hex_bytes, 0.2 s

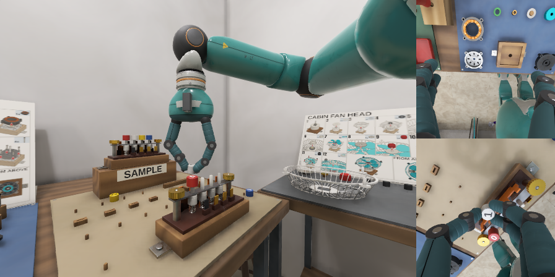R -35 59 318, 0 100 1, 100 0 -7, 9, tips 0 -13 145, 12 13 147, -12 14 146. L -433 -109 -68, 0 100 0, 70 0 72, 126, tips 0 75 145, 12 -74 147, -12 -74 147. Base. Head -46 1. Camera 163, 0 2 100, 100 0 0

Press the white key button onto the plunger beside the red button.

7178BF78A8037F3B67FFF800800800800800800800800800800800800800800800000800800800800800800800800800800800800800800
